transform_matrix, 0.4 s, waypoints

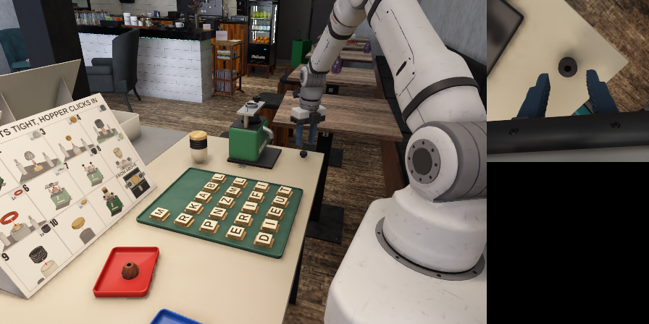R 463 -449 63, 1 -1 -100, -52 -86 1, 42. Base. Camera 107 525 500, 47 -75 -46, -84 -54 2
matrix: 0.855 -0.518 0.006 0.463 -0.518 -0.855 -0.010 -0.449 0.010 0.005 -1.000 0.063; gripper: 0.042
base: 0.000 0.000 0.000

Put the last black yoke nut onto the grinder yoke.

matrix: 0.854 -0.519 0.006 0.462 -0.519 -0.854 -0.010 -0.448 0.010 0.005 -1.000 0.016
